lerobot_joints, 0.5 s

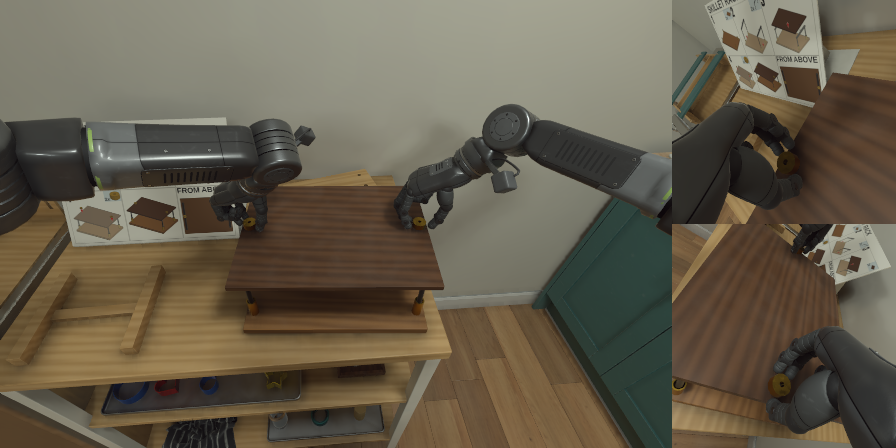R joints 89 41 -92 76 118 -61 -51, 537 -165 693, -1 0 -100, 21 98 0, 30, tips 15 25 124, 24 69 126, 6 70 125, -10 40 66, -21 39 59. L joints 100 24 -108 90 68 -96 124, 536 168 694, 1 0 -100, -52 -86 0, 30, tips 15 -25 124, 24 -69 125, 6 -69 125, -10 -40 66, -21 -39 59. Torso joints 372. Base. Head 0 44. Camera 77 -1 1129, 72 0 -69, 0 -100 0
{"right_j1.pos": 88.9, "right_j2.pos": 41.5, "right_j3.pos": -92.4, "right_j4.pos": 76.2, "right_j5.pos": 118.0, "right_j6.pos": -61.2, "right_j7.pos": -51.2, "right_grip.pos": 31, "right_thumb_x.pos": 14.6, "right_thumb_y.pos": 24.8, "right_thumb_z.pos": 124.0, "right_index_x.pos": 23.9, "right_index_y.pos": 69.2, "right_index_z.pos": 125.7, "right_middle_x.pos": 6.4, "right_middle_y.pos": 69.8, "right_middle_z.pos": 124.9, "right_ring_x.pos": -9.9, "right_ring_y.pos": 40.4, "right_ring_z.pos": 66.2, "right_little_x.pos": -21.3, "right_little_y.pos": 39.2, "right_little_z.pos": 59.5, "left_j1.pos": 100.2, "left_j2.pos": 24.3, "left_j3.pos": -108.5, "left_j4.pos": 89.8, "left_j5.pos": 68.1, "left_j6.pos": -96.0, "left_j7.pos": 124.0, "left_grip.pos": 31, "left_thumb_x.pos": 14.9, "left_thumb_y.pos": -24.6, "left_thumb_z.pos": 124.2, "left_index_x.pos": 24.1, "left_index_y.pos": -69.3, "left_index_z.pos": 125.1, "left_middle_x.pos": 6.5, "left_middle_y.pos": -69.2, "left_middle_z.pos": 125.3, "left_ring_x.pos": -9.9, "left_ring_y.pos": -40.3, "left_ring_z.pos": 65.9, "left_little_x.pos": -21.2, "left_little_y.pos": -38.9, "left_little_z.pos": 59.0, "t1.pos": 372.3, "forward.pos": 0.0, "left.pos": 0.0, "turn_left.pos": 0.0, "pan.pos": 0.1, "tilt.pos": 43.6}

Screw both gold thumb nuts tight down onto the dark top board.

{"right_j1.pos": 87.4, "right_j2.pos": 37.4, "right_j3.pos": -89.5, "right_j4.pos": 68.1, "right_j5.pos": 122.4, "right_j6.pos": -71.5, "right_j7.pos": -67.6, "right_grip.pos": 31, "right_thumb_x.pos": 14.8, "right_thumb_y.pos": 24.6, "right_thumb_z.pos": 124.0, "right_index_x.pos": 23.9, "right_index_y.pos": 68.4, "right_index_z.pos": 125.7, "right_middle_x.pos": 6.3, "right_middle_y.pos": 69.6, "right_middle_z.pos": 124.9, "right_ring_x.pos": -9.9, "right_ring_y.pos": 40.4, "right_ring_z.pos": 66.3, "right_little_x.pos": -20.7, "right_little_y.pos": 38.7, "right_little_z.pos": 59.9, "left_j1.pos": 98.8, "left_j2.pos": 19.4, "left_j3.pos": -107.7, "left_j4.pos": 81.1, "left_j5.pos": 74.2, "left_j6.pos": -103.4, "left_j7.pos": 134.8, "left_grip.pos": 31, "left_thumb_x.pos": 15.2, "left_thumb_y.pos": -25.2, "left_thumb_z.pos": 124.3, "left_index_x.pos": 24.1, "left_index_y.pos": -68.9, "left_index_z.pos": 125.1, "left_middle_x.pos": 6.4, "left_middle_y.pos": -68.6, "left_middle_z.pos": 125.2, "left_ring_x.pos": -10.0, "left_ring_y.pos": -40.2, "left_ring_z.pos": 65.1, "left_little_x.pos": -20.9, "left_little_y.pos": -38.9, "left_little_z.pos": 59.1, "t1.pos": 371.9, "forward.pos": 0.0, "left.pos": -0.1, "turn_left.pos": 0.0, "pan.pos": 0.2, "tilt.pos": 43.6}
